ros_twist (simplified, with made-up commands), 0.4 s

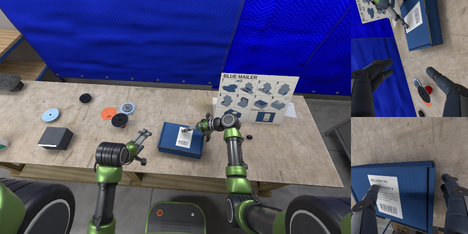R 514 -91 974, 9 30 -95, -13 -94 -31, 126, tips 0 -75 146, 12 74 147, -12 74 147. L 403 160 1112, 74 -35 -57, -46 37 -81, 69, tips 0 44 144, 12 -42 145, -12 -42 145. Base. Head 3 57. Camera 103 4 1792, 54 3 -84, 5 -100 0

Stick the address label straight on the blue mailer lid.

right_twist: {linear: {x: -0.047, y: 0.008, z: -0.031}, angular: {x: 0.00, y: 0.00, z: 0.00}}
right_gripper: {position: 0.126}
right_thumb: {thumb_x: 0.000, thumb_y: -0.006, thumb_z: -0.003}
right_index: {index_x: 0.000, index_y: 0.000, index_z: 0.000}
right_middle: {middle_x: 0.000, middle_y: 0.000, middle_z: 0.000}
left_twist: {linear: {x: -0.002, y: 0.000, z: 0.002}, angular: {x: 0.00, y: 0.00, z: 0.00}}
left_gripper: {position: 0.069}
left_thumb: {thumb_x: 0.000, thumb_y: 0.000, thumb_z: 0.000}
left_index: {index_x: 0.000, index_y: 0.000, index_z: 0.000}
left_middle: {middle_x: 0.000, middle_y: 0.000, middle_z: 0.000}
cmd_vel: {linear: {x: 0.000, y: 0.000}, angular: {z: 0.000}}
head: {pan: 0.00, tilt: 0.00}
